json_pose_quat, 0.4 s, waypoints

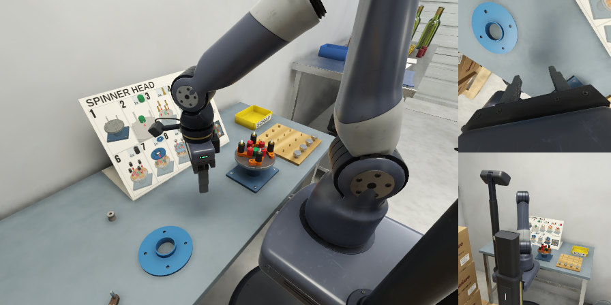R 353 149 930, 0 0 -100, 85 -52 0, 59. Base. Camera 43 424 1314, 51 -62 -60, -76 -65 3
{"arm": {"position": [0.353, 0.149, 0.930], "rotation": [0.002, 0.873, 0.488, -0.002], "gripper": 0.059}, "base": [0.000, 0.000, 0.000]}

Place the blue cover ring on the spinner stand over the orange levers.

{"arm": {"position": [0.337, 0.276, 0.856], "rotation": [-0.003, 0.864, 0.503, 0.000]}}
